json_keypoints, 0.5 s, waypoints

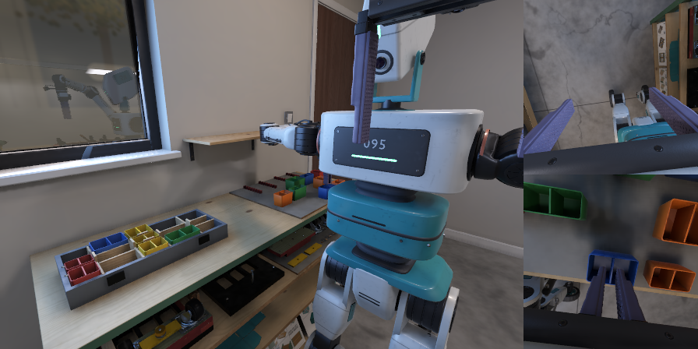R -335 -383 92, 0 0 -100, -100 -1 0, 17. L 414 150 413, 0 0 -100, 0 -100 0, 128. Base. Camera 710 204 443, -68 -68 -26, -71 71 -2
{"right": {"points": [-335.3, -383.7, 211.8, -317.0, -383.2, 91.8, -353.8, -383.5, 91.8]}, "left": {"points": [414.4, 150.2, 533.0, 414.5, 76.2, 413.0, 414.3, 224.2, 413.0]}, "base": [0.0, 0.0, 0.000]}

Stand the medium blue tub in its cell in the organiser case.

{"right": {"points": [-336.3, -384.4, 173.8, -318.0, -383.9, 53.8, -354.7, -384.3, 53.8]}, "left": {"points": [414.3, 150.2, 533.0, 414.4, 76.2, 413.0, 414.3, 224.2, 413.0]}, "base": [0.1, 0.0, 0.000]}
